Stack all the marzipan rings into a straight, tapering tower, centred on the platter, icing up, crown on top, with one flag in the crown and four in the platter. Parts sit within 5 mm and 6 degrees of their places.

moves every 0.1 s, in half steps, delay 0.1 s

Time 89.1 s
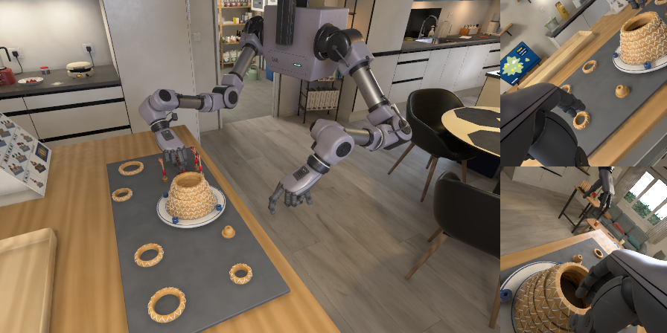C532 R437641488502600494567494426022t515528624i522565625m505566625r489540566l473538559e478601557 L536636423500600500596500529096t515512623i526394624m505394625r489459566l473463559e624603476

R414516584502538499500
R411524585502546500500
R412526583502550500500
R411530585504552501500
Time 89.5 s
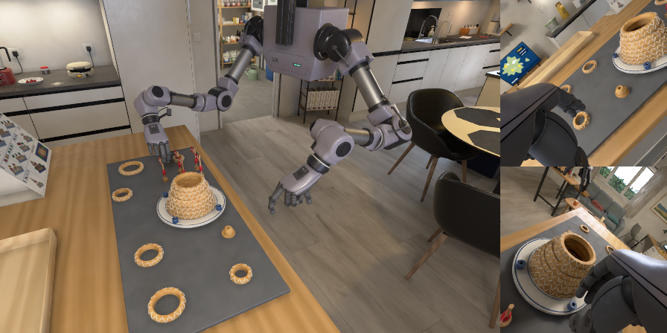C532 R419645505501600495540495409022t515528624i522565625m505566625r489540566l473538559e471609573 L536636423500600500596500529096t515512623i526394624m505394625r489459566l473463559e624603476

R412530583504554501500
R414532584504554501500
R416534582502554500500
R412540583502554500500
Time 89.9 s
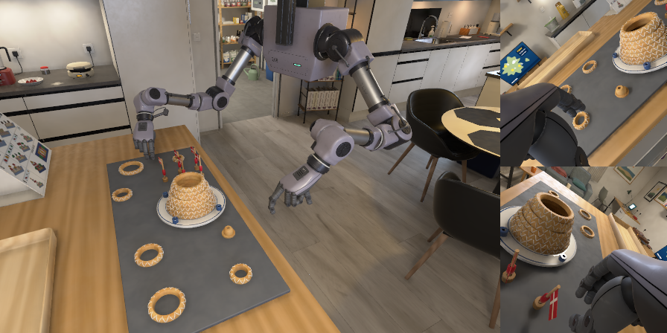C532 R400652523500600497502497400022t515528624i522565625m505566625r489540566l473538559e466612588 L536636423500600500596500529096t515512623i526394624m505394625r489459566l473463559e624603476

R415542580504550501500
R417546581504546501500
R419546577502542500500
R432542566502532500500
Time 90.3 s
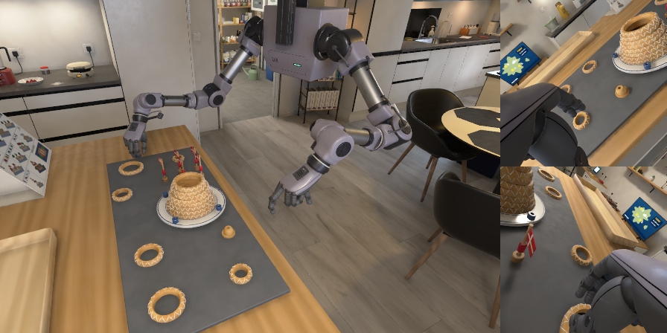C532 R383661540500600499468499405022t515528624i522565625m505566625r489540566l473538559e461611598 L536636423500600500596500529096t515512623i526394624m505394625r489459566l473463559e624603476

R450534545502520500500
R472522524500512500500
hold
R500500500 L500500500
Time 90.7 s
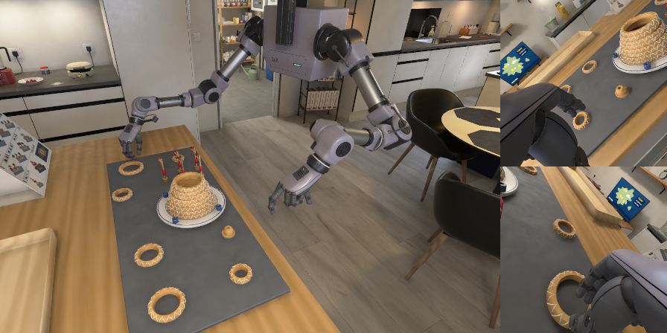C532 R376665547500600499459500409022t515528624i522565625m505566625r489540566l473538559e458609600 L536636423500600500596500529096t515512623i526394624m505394625r489459566l473463559e624603476

hold
R500502500t500502500i500499500m500499500
R501514502t500503500
R501528502t501508498i500496499m500497499r500500498l500500499
R501538504t500501500i500499500m500500501r500500501l500500501
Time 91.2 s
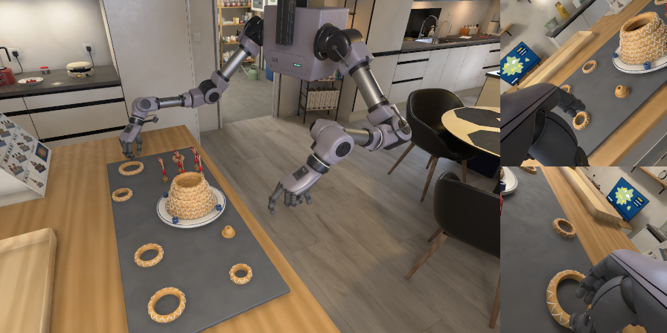C532 R376667547500600500459500409019t515531624i522564625m505565625r489540566l473538559e458609599 L536636423500600500596500529096t515512623i526394624m505394625r489459566l473463559e624603476

R500540502t500498500m500500501r500500501l500500501
R500536502
R500526500
R500514500
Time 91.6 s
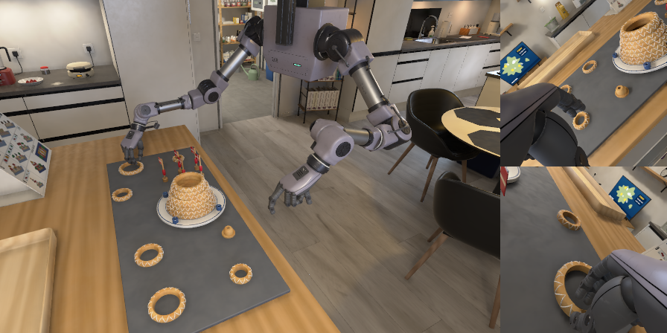C532 R376675547500600500459500409018t515530624i522564625m505564626r489540566l473538560e457608597 L536636423500600500596500529096t515512623i526394624m505394625r489459566l473463559e624603476

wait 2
Ri500499500m500498500
Rt500504500i500496500m500495500
hold
Ri500495500m500494499
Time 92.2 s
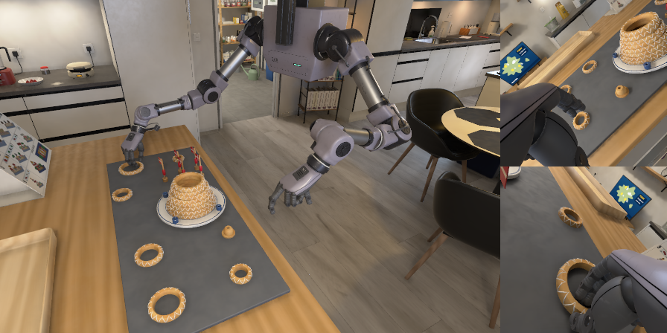C532 R376676547500600500459500409015t515532624i522561625m505561626r489540566l473538560e457607597 L536636423500600500596500529096t515512623i526394624m505394625r489459566l473463559e624603476

Rt500499500i500495500m500494499
Ri500495500m500499499
Rt500503499i500499499m500499499
Rt501510497i500498498m500497498r500500498l500500498
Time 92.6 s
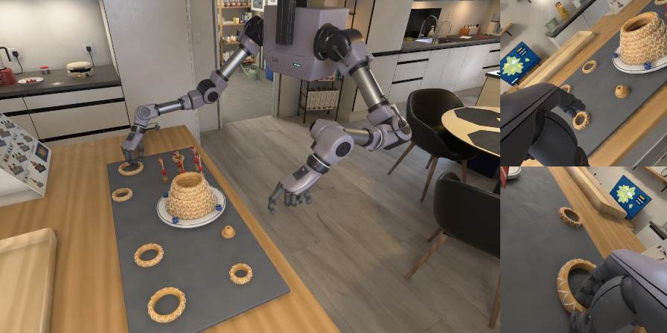C532 R376676547500600500459500409012t515531624i521557626m505559625r489540566l473538560e457607597 L536636423500600500596500529096t515512623i526394624m505394625r489459566l473463559e624603476

Rt501516495i500495497m500493497r500500497
R500500500t501516495i499493498r500500497l500500497
Rm500493497r500500497
Rm500493497r500500497l500500498
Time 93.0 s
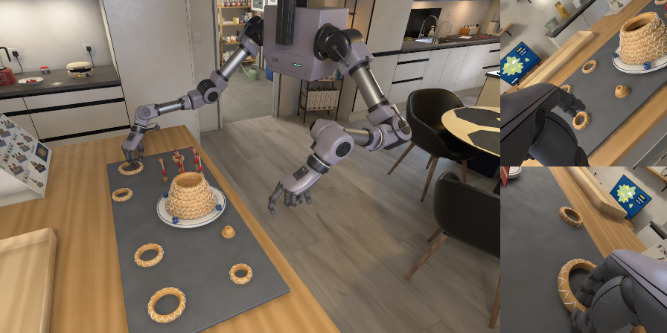C532 R376676547500600500459500409008t515534623i521557625m505558625r489540563l473538557e457608597 L536636423500600500596500529096t515512623i526394624m505394625r489459566l473463559e624603476

Rr500500497l500500498
Rr500500497l500500498
hold
Rr500501497l500501498
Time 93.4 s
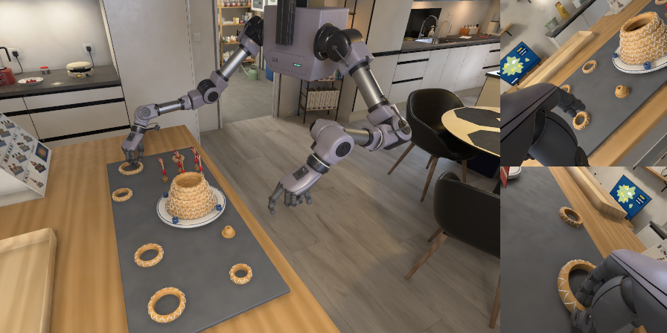C532 R376676547500600500459500409008t515534623i521557625m505558625r489540559l473538555e457608597 L536636423500600500596500529096t515512623i526394624m505394625r489459566l473463559e624603476

R500492500498500501500
R500482502495500503500
R500466502493500502500r500501499l500501498
R502452499493498502500
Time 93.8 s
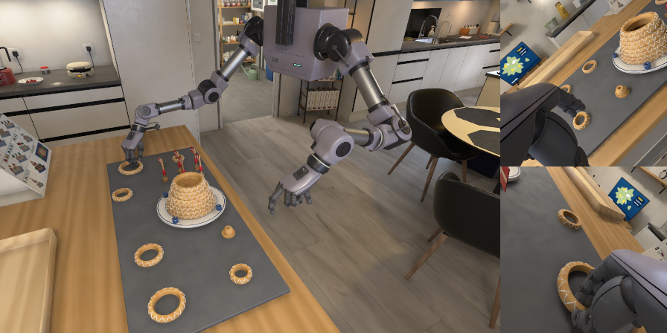C532 R376673548499600498459497409008t515534623i521557625m505558625r488541557l473539553e458609600 L536636423500600500596500529096t515512623i526394624m505394625r489459566l473463559e624603476

R514434485495492503500
R532426469498484501500
R552428449500474500500
R566434434500466498500
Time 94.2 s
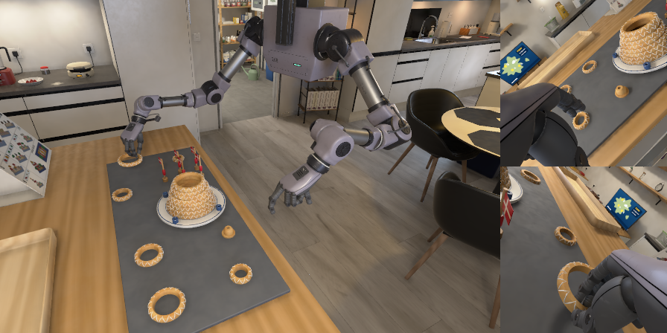C532 R380660543497600495466494406008t515535623i521557625m505558625r488542556l472540551e461612602 L536636423500600500596500529096t515512623i526394624m505394625r489459566l473463559e624603476

R574444425499460498500
R576448424499458498500
R579452420500454500500
R582456419500452500500
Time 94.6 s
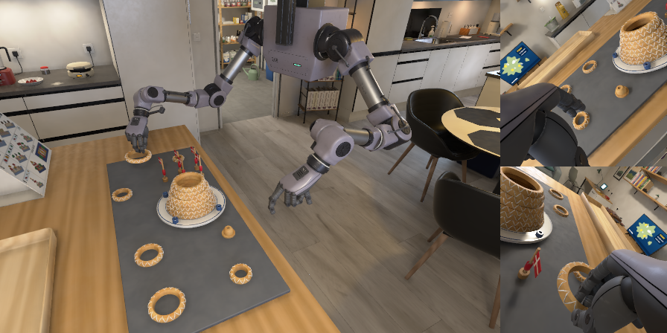C532 R396648528499600494494494400008t515535623i521557625m505558625r488542556l472540551e465612592 L536636423500600500596500529096t515512623i526394624m505394625r489459566l473463559e624603476

R582460419499452498500
R582464419500450498500
R582466415500450498500
R585472414500452498500
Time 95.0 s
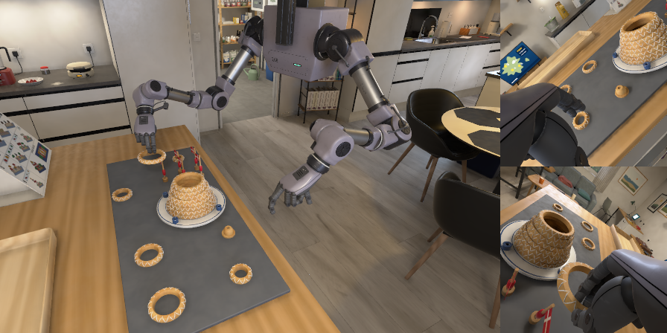C532 R413640511501600495529494405008t515535623i521557625m505558625r488542556l472540551e469609576 L536636423500600500596500529096t515512623i526394624m505394625r489459566l473463559e624603476

R582480417500454500500
R584486418498456500500
R584492416499460498500
R582502419500466498500
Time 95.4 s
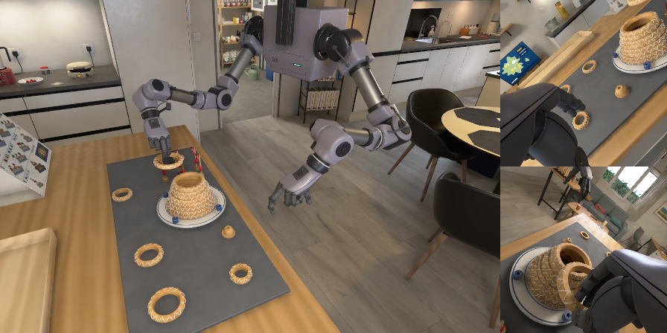C532 R431636494503600495558494419008t515535623i521557625m505558625r488542556l472540551e475602560 L536636423500600500596500529096t515512623i526394624m505394625r489459566l473463559e624603476

R568508432500474500500
R552510449500482500500
R529506474500490500500
Rt502513496i499492497m500492497r500501500l500501500
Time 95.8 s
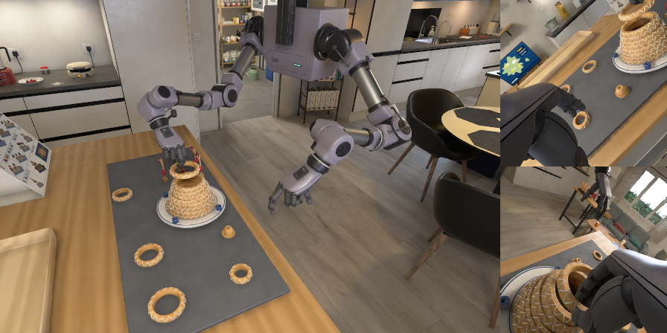C532 R444638481505600496571494430008t515535623i521557625m505558625r488542556l472540551e480596551 L536636423500600500596500529096t515512623i526394624m505394625r489459566l473463559e624603476

R500500500
hold
R498504500
R500518502499500498500
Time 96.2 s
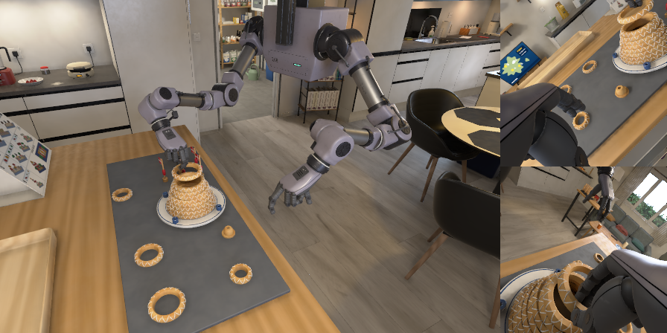C532 R444638481504600496572494431008t516534624i521557625m505557625r488543556l472540551e480596551 L536636423500600500596500529096t515512623i526394624m505394625r489459566l473463559e624603476

R500534502497500495500
R500540502497500495500
R500536500
R500520500
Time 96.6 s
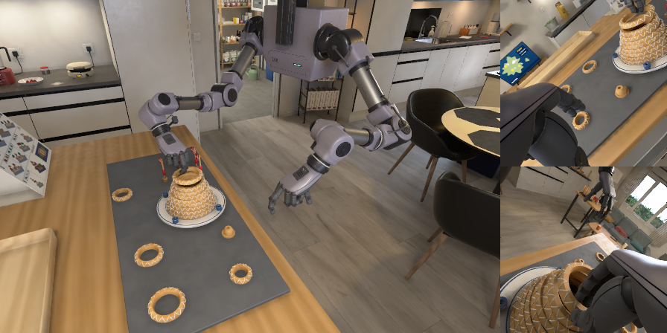C532 R444644481507600494572491431008t516534624i521557625m505557625r488543556l472540551e479597552 L536636423500600500596500529096t515512623i526394624m505394625r489459566l473463559e624603476

hold
hold
Rt500507498i500496498m500496498 L502504492500498500500
Rt500499500i500499500m500499500 L506508485500496500500
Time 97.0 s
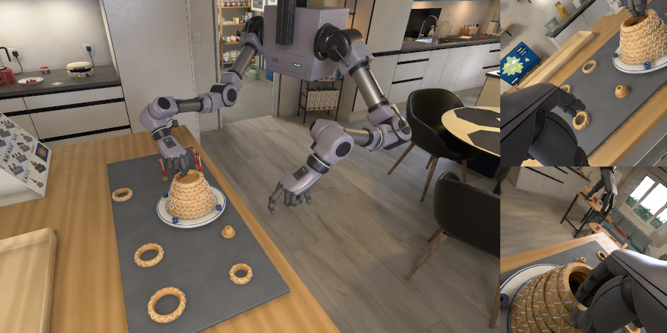C532 R444646481507600494572491431008t516534624i521557625m505557625r488543556l472540551e479597553 L536636423500600500596500529096t515512623i526394624m505394625r489459566l473463559e624603476

Ri500501500m500501500 L507510479500494500500
L508510475500492500500
Rt500500499i500501500m500501500 L507512471500490500500
Rt500499500i500501500m500501500 L508516467500488500500
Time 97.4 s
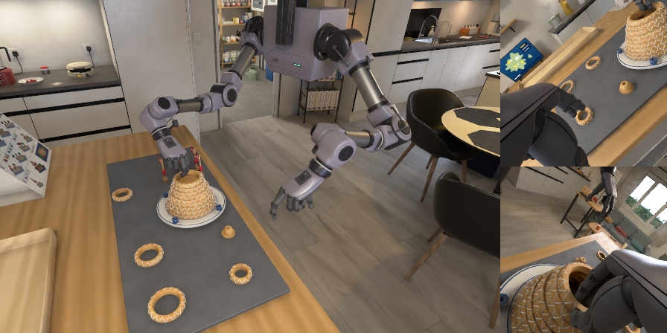C532 R444646481507600494572491431011t516532624i521559625m505559625r488543556l472540551e479597553 L538638418500600500594500533096t515512623i526394624m505394625r489459566l473463559e622603476

Rt500496500i500505500m500505500 L510518466500488500500
Rt500495501 L511518462498486500500
Rt500497500i500504500m500504500r500499502l500499502 L512518460498484500500
R500498500t500499500i500503500m500503500r500499505l500499504 L512520460500482500500
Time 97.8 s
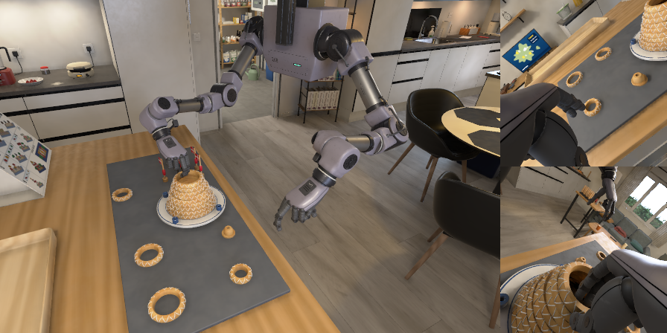C532 R444646481507600494572491431020t516528624i522563625m505563625r488543556l472540551e479597553 L540642410500600500591500542096t515512623i526394624m505394625r489459566l473463559e620605475

R500490500t500501500r500499505l500499504 L512520460500480500500
R500480500i500501500m500501500r500499505l500499504 L512518460498480500500
R500466500t499500501r500499504l500499504 L512520458498480500500
R497456505500502500500r500499504l500499503 L512518458500480500500
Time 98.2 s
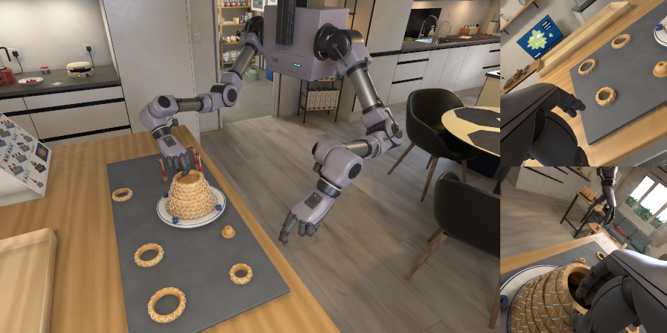C532 R444643481507600494572491431022t516529624i522565625m505565625r489541563l473539557e479597552 L543646402500600500584500554096t515512623i526394624m505394625r489459566l473463559e616606475

R482462539500510500500l500499502 L512518460500480500500
R466476578502518500500 L512520460498480500500
R455490606502530500500 L511522462498480500500
R449494617502538500500 L512520458498480500500
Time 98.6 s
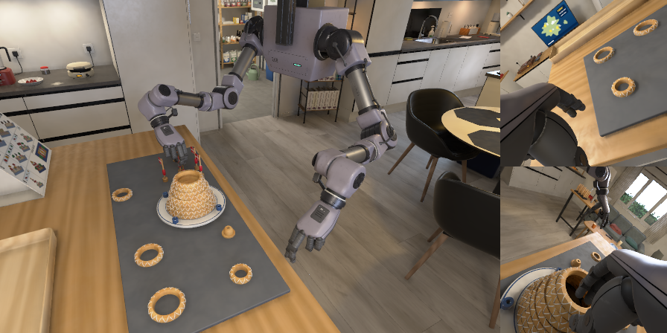C532 R439636491506600494565492424022t515528625i522565625m505565625r489541566l473538559e479606562 L545651393500600500575500566096t515512623i526394624m505394625r489459566l473463559e610607474

R446498621504546501500 L512518460500480500500
R448500621504550501500 L512518460500482500500
R448502619504552501500 L512520460498482500500
R448502619504554501500 L512520460498482500500
